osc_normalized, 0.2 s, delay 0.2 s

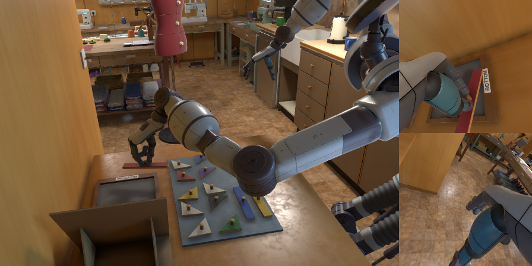R 560 -546 225, 0 0 -100, 100 0 0, 119, tips 21 -14 152, 30 130 154, 6 130 155. L 927 208 106, -2 -2 -100, -71 -71 3, 1, tips 21 -43 154, 24 -75 155, 8 -55 89. Base. Camera 433 1197 738, 24 -87 -44, -97 -25 -4

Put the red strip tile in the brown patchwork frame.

[0.000, 0.000, 0.000, 0.000, 0.000, 0.000, -1.00, 0.000, 0.000, 0.000, 0.000, 0.000, 0.000, 0.000, 0.000, 0.000, 0.082, 0.044, -0.121, -0.001, 0.006, 0.070, 1.00, 0.000, 0.000, 0.000, 0.000, 0.000, 0.000, 0.000, 0.000, 0.000, 0.000, 0.000, 0.000]
